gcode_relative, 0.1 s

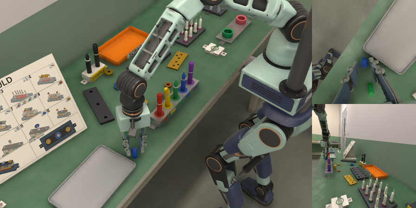R 213 577 44, -1 0 -100, 50 87 0, 32. Base. Camera -387 1126 1051, 48 -52 -70, -73 -68 1

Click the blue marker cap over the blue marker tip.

G91 G1 X-0.2 Y0.1 Z-1.4
